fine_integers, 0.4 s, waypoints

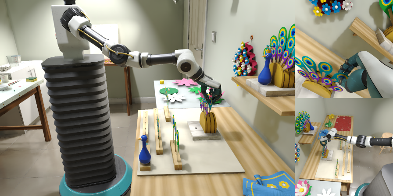R 602 -568 968, 12 4 -99, 97 -21 11, 3, tips 15 37 124, 24 55 125, 6 55 125, -10 42 56, -22 42 51. Base. Camera 128 -1397 1332, 19 92 -35, 97 -22 -4
60163,-56831,96846,24005,19529,1892,305,1471,3676,12393,2372,5490,12501,604,5472,12509,-1049,4230,5616,-2200,4220,5129,0,0,0

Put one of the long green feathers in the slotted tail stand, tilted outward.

59859,-56875,101013,24053,19559,2084,2037,1488,2859,12406,2381,6436,12562,601,6489,12531,-1030,4042,6218,-2085,3943,5766,-5,-15,0
